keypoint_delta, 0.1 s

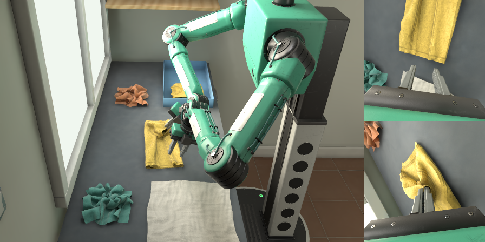R -29 953 1390, -60 76 26, 71 65 -26, 2. L 9 913 1149, -34 94 1, 93 33 14, 38. Base. Camera 1782, 2 55 83, 100 -3 0

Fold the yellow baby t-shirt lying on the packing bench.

R502503500502501500496495503 L500500500 B500500500
